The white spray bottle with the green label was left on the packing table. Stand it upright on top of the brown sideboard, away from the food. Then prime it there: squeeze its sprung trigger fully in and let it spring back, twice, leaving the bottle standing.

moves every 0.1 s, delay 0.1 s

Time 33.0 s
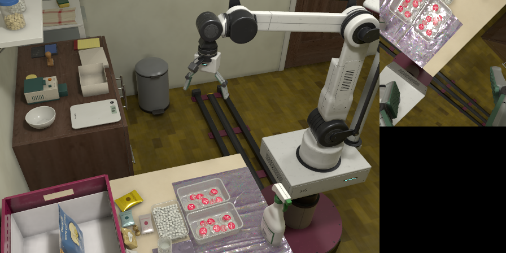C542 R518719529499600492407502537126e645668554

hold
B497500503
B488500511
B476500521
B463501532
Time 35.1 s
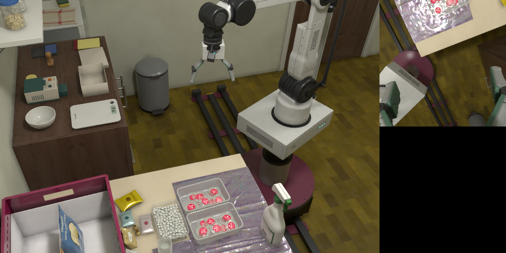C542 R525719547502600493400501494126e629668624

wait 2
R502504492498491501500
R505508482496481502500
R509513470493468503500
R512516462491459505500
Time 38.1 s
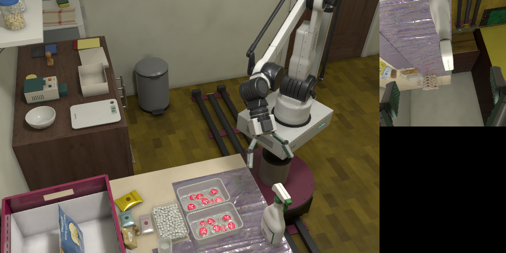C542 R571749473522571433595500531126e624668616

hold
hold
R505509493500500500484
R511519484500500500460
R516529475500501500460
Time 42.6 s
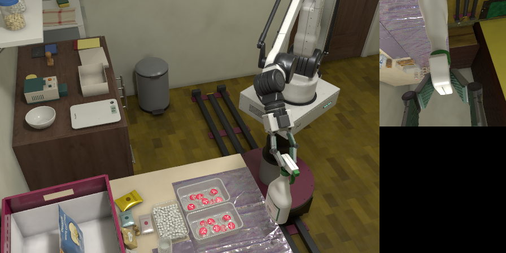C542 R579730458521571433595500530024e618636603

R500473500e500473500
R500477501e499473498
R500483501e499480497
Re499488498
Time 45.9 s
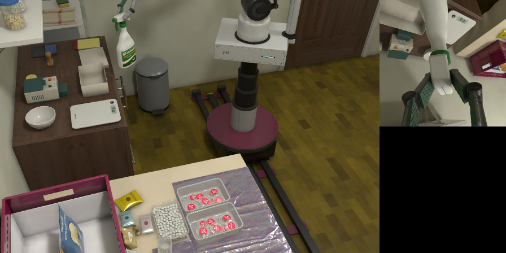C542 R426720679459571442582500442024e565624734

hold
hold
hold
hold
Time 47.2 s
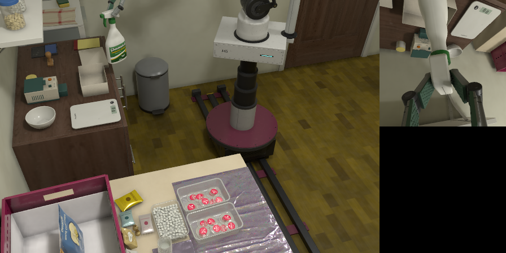C542 R411720685449571452569500427024e558626735

R442497511499536500500
R442496510499537500500
R442496510499537500500
R442497510499536501500
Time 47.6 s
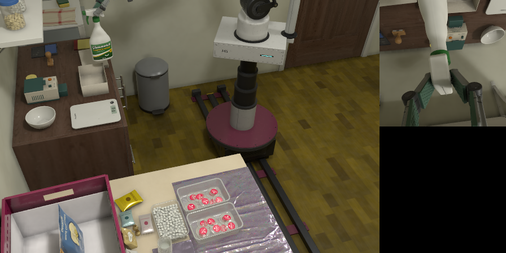C542 R391720689434571476534501406024e549629731

R443497511499536502500
R444497511499537502500
R444497511499537501500
R444497510499537501500
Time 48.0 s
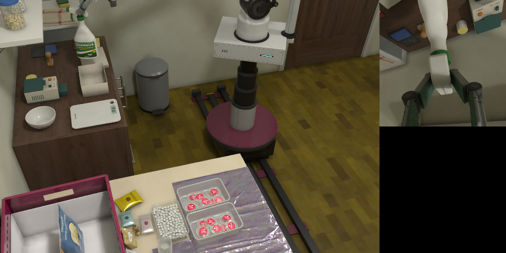C542 R372720693430571505493501400024e534637724

R445498510499535501500
R445500510499533502500
R446510510500527502500
R445522509500519502500
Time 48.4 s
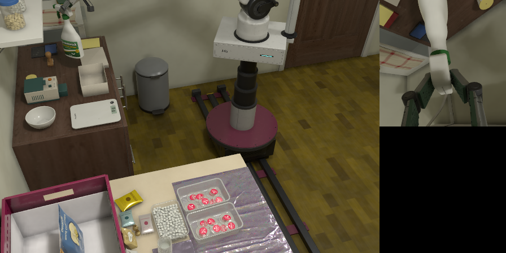C542 R353720696437571531455500410024e515653716

R453536508500511501500
R469545506
R485546503
R496540501
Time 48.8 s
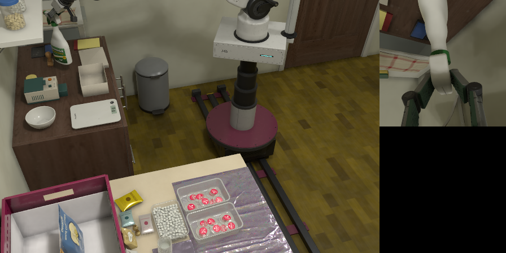C542 R339733698441571539444500417024e498675712

R500528500
R501515500
hold
hold
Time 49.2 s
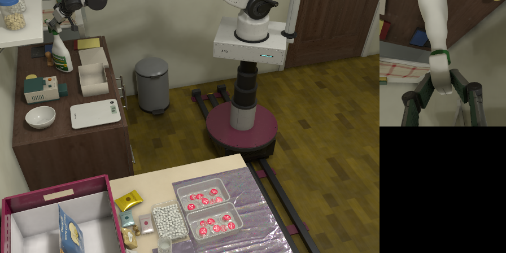C542 R338742698441571539444500417024e496679711

hold
hold
R501497500
hold
R502496500
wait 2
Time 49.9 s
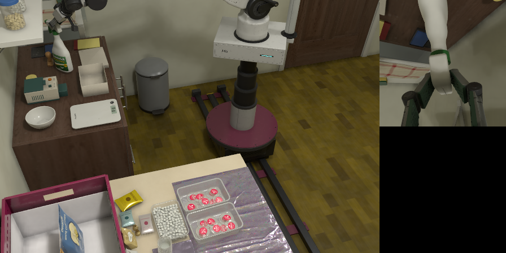C542 R338742698442571539444500417024e496679711

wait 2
R501499499
R501501499
R501503499
R501505500
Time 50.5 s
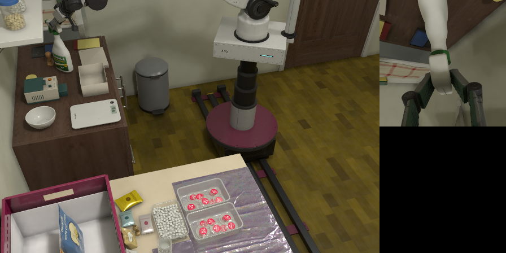C542 R338743698442571539444500417024e496679711

R501505500
R501505500
R501505500
R501505500
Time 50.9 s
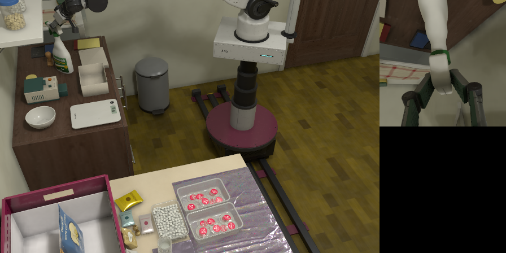C542 R338745698442571539444500417024e495680711

R501505500
R500498500
hold
hold
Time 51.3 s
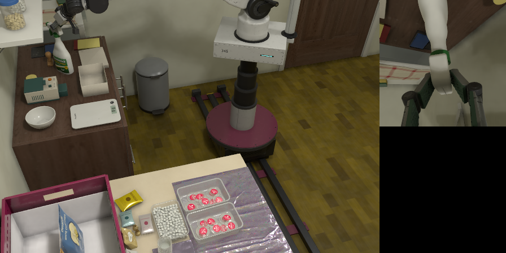C542 R339746698441571539444500417024e495680711

hold
hold
hold
R500500500500500500540
hold
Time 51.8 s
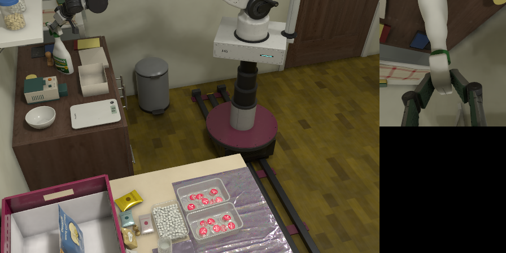C542 R338746698442571539444500417024e495680711

R500500499
hold
hold
hold
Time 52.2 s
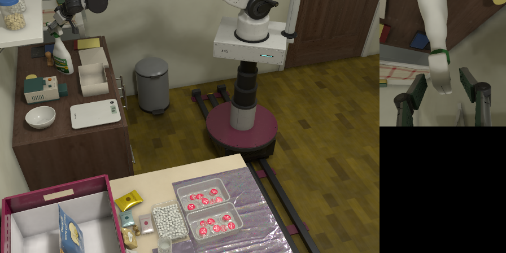C542 R338746698442571539444500417061e495680711

R500500500501500500540
R501499500501495501540
R502497500501490501540
R503495501501482502540
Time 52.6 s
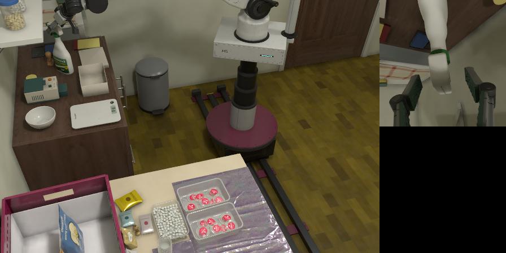C542 R338746698441571539445500417074e495680711

R504495502501475503539
R504495502500469504500
R505495503499466504500
R505496503498465504500
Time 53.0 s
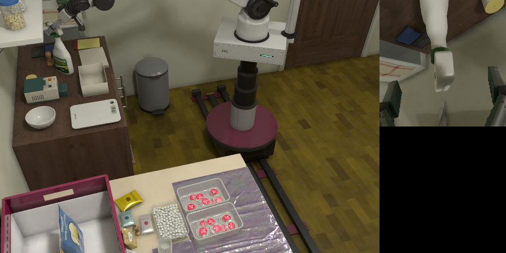C542 R339744698431568524467500405126e501669716

R505498504497464504500
R504499505496464504500
R503500506495463503500
R502502507495463503500
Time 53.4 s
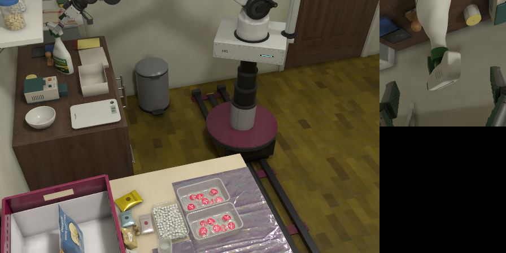C542 R341744699425566493507497400126e505661725

R501503508494463502500
R500505508492463502500
R499506508491463501500
R498507507491465500500
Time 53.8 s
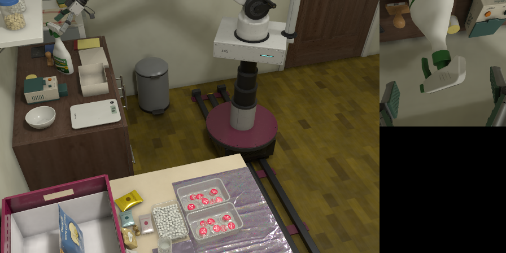C542 R342745702433563460546493412126e502663734

R498507507492468499500
R498507505493473498500
R499506505495479498500
R500504503496486499500
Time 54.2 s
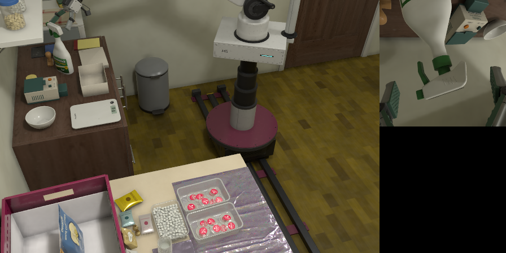C542 R341747704453558434575486435126e493677742

hold
R500500500499497500500
hold
R500500500
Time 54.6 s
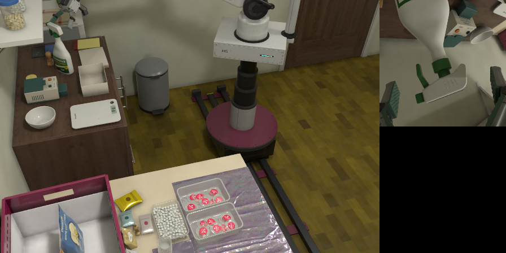C542 R341748705462556427582483445126e489685745

hold
hold
R500501500
R499502500
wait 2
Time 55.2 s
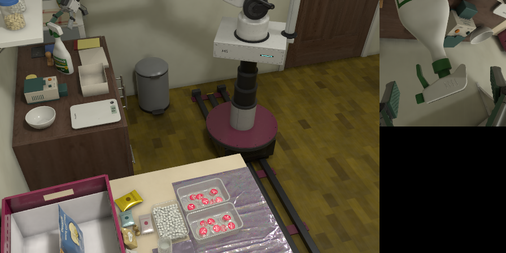C542 R341748705462557427582483445126e488685745

hold
R496506493500500500494
R493512486500500500484
R490516480
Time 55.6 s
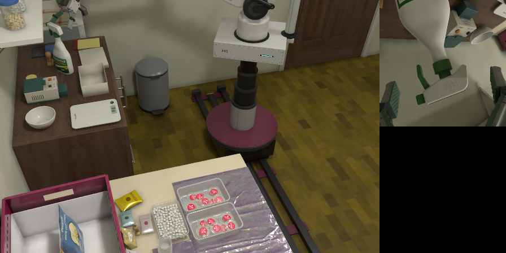C542 R341749705462557427582483445125e488686745

R490516480500500500483
R492513484
R494510489
R496505494
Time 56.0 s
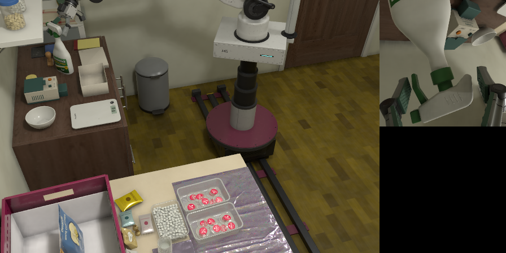C542 R337754698463557427582483445100e485692742

R498502497
hold
R500501500500500500467
hold
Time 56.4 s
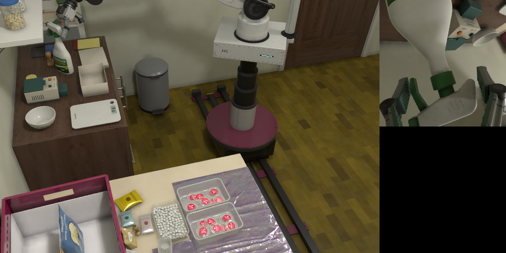C542 R336755697462557427582483445100e485694741

R500500500
hold
hold
hold
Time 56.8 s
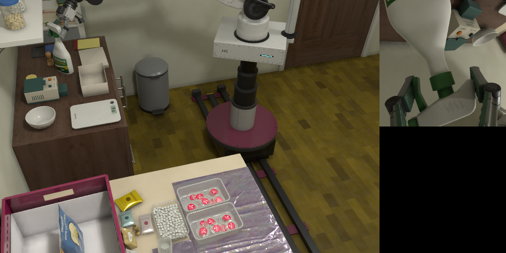C542 R337755697463557426582482445079e484694741

hold
hold
R500500500501500501527
hold
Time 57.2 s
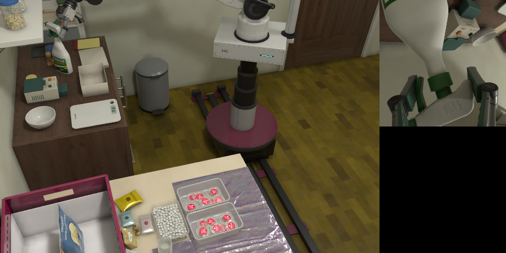C542 R336755697463557426582482445075e484694741

hold
hold
hold
hold
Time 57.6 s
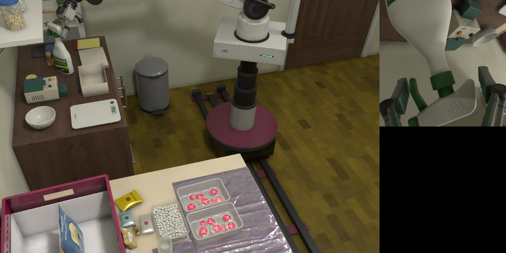C542 R336755697463557427582483445103e485694741

hold
hold
R500500500500500500464
hold
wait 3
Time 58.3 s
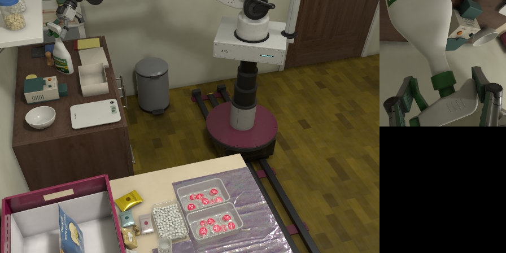C542 R337755697463557427582483445085e485694741

hold
hold
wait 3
R499501500500500501532
hold
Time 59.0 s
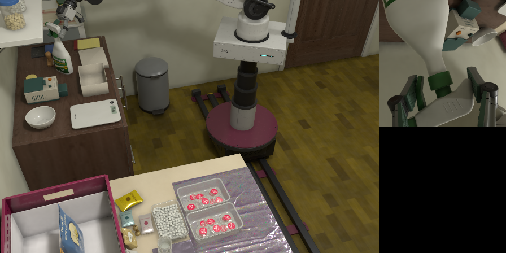C542 R337755697463557426582482445075e484694741

R500501500
hold
hold
hold
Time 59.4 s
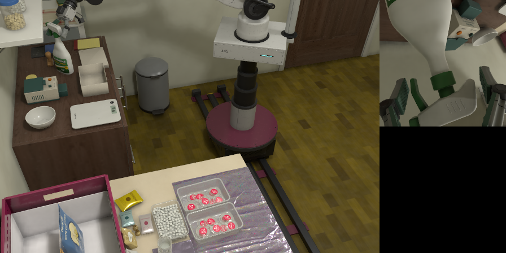C542 R337755697463556426582483445108e484694741

R503498504500500500518
R507493511
R515486523502500501500
R524478536505500503500
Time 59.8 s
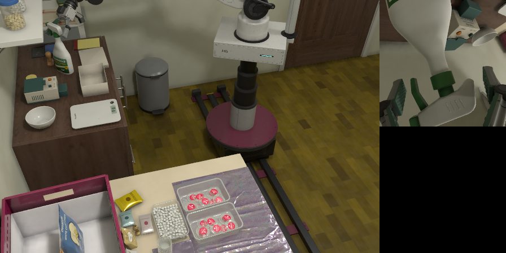C542 R337755698463556426582483445117e485692742

R531472546509500505500
R534469551512500506500
R532471548512499506500
R527475541510499505500
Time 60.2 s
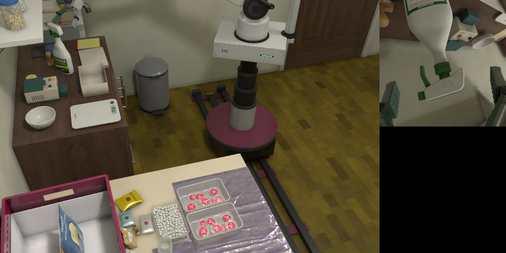C542 R346747711460560431582491444126e493676746

R520483529
R511491516504500501500
hold
R501499501501500500500
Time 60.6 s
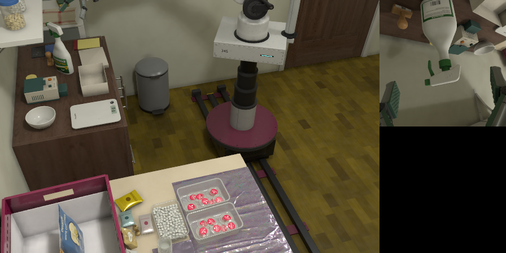C542 R354740723457564436583500444126e501664749

hold
hold
hold
hold
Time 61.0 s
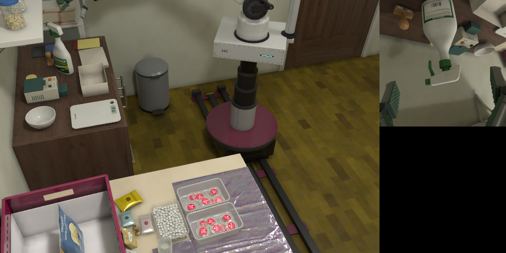C542 R354740723457565437583500444126e502664749

hold
hold
hold
hold
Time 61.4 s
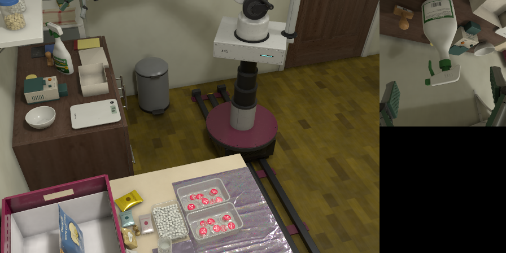C542 R354740723457565437583500444126e502664749

hold
hold
hold
hold
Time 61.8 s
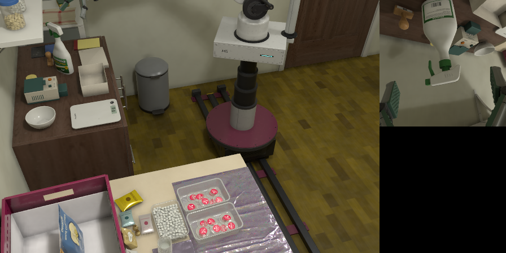C542 R354740723457565437583500444126e502664749

done
